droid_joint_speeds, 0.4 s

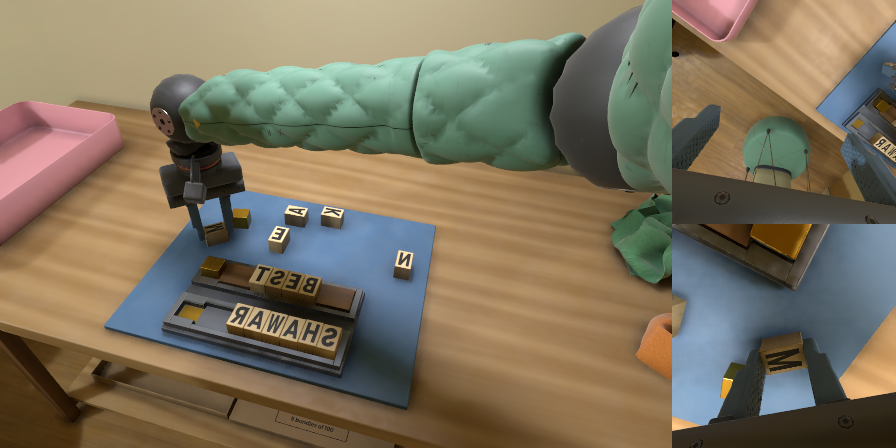R joints 58 31 -83 80 -116 76 -145, 819 -139 836, -1 0 -100, -27 96 0, 35. L joints 72 39 -78 105 -104 94 -115, 754 116 1126, 0 0 -100, 0 -100 0, 110. Torso joints 896. Camera 271 -253 1305, 74 -12 -66, -15 -99 1

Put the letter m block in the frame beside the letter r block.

[0.08, 0.06, 0.03, 0.14, 0.05, 0.11, 0.05, 0.78, 0.00, 0.00, 0.00, 0.00, 0.00, 0.00, 0.00, 0.00, 0.000]
